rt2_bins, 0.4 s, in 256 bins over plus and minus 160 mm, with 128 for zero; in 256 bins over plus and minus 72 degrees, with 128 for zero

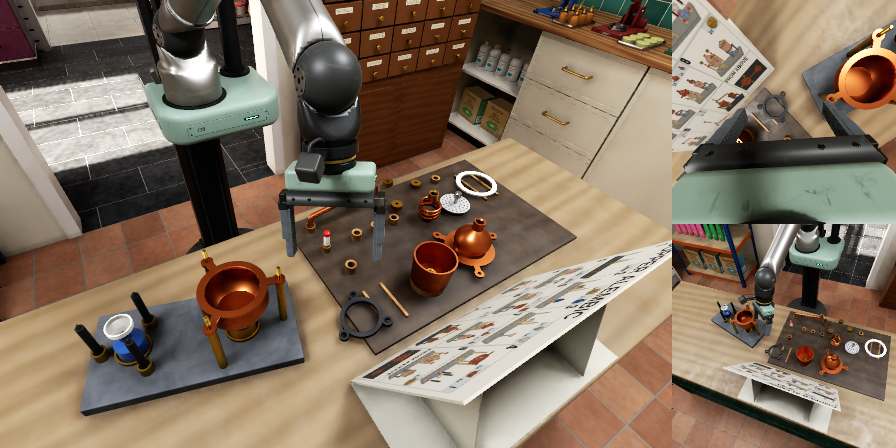R 754 9 202, 29 -11 -95, -62 -78 -10, 110. Base. Camera 1053 -181 588, -61 39 -69, 51 86 4

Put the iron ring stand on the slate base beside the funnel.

0 140 160 107 139 136 164 0 128 128 128
